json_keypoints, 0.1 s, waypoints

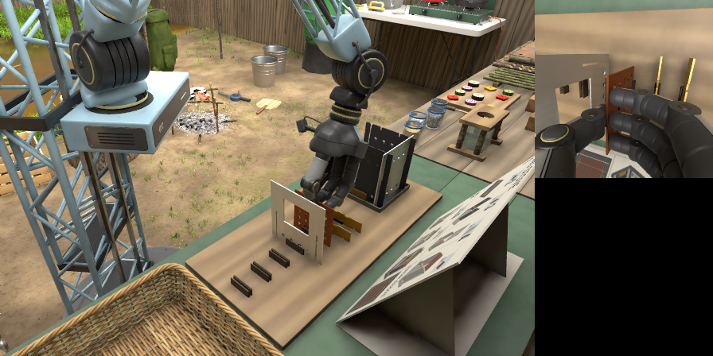R 553 -195 111, -20 -24 -95, 61 73 -31, 0, tips 0 -25 179, 30 -7 165, 0 -7 165, -30 -7 165. Camera 493 -876 610, -6 83 -55, 100 8 1
{"arm": {"points": [576.7, -166.4, 225.0, 546.4, -202.4, 114.2, 558.6, -187.8, 107.9], "thumb": [0.0, -25.0, 179.4], "index": [30.3, -7.2, 165.1], "middle": [0.0, -7.2, 165.5], "ring": [-30.3, -7.4, 164.7]}}

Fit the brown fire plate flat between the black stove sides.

{"arm": {"points": [559.4, -149.0, 292.9, 534.1, -182.3, 180.0, 547.8, -168.8, 174.7], "thumb": [0.0, -5.5, 173.0], "index": [30.3, -16.2, 159.1], "middle": [0.0, -16.1, 160.0], "ring": [-30.3, -17.0, 158.1]}}
